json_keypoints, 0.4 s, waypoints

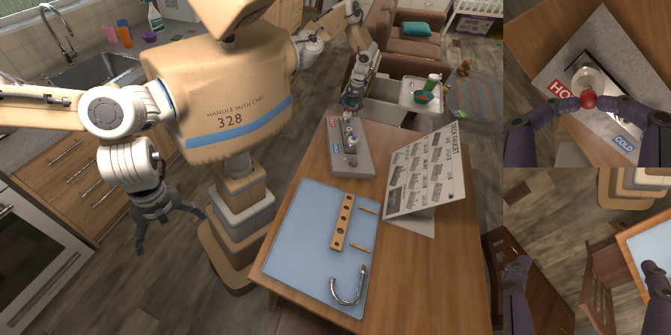R 296 -337 1163, 0 0 -100, 0 100 0, 126, tips 0 -74 146, 0 74 147. L 2 687 884, 0 0 -100, 99 12 0, 15, tips 0 17 131, 0 -14 131. Base. Camera 603 -318 1663, -55 35 -76, 56 83 -2
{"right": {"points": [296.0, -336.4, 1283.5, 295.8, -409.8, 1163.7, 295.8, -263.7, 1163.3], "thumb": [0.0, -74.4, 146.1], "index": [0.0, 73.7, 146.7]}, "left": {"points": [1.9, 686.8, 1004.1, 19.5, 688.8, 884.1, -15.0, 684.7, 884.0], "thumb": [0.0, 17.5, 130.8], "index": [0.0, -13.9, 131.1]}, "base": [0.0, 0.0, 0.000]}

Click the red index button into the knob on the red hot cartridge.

{"right": {"points": [295.7, -336.7, 1283.4, 295.6, -410.0, 1163.6, 295.5, -263.9, 1163.3], "index": [0.0, 73.6, 146.8]}, "left": {"points": [0.9, 688.6, 1000.0, 11.5, 690.0, 880.0, -8.4, 687.6, 879.9], "thumb": [0.0, 4.8, 123.2], "index": [0.0, 4.7, 119.9]}, "base": [0.0, 0.1, 0.000]}
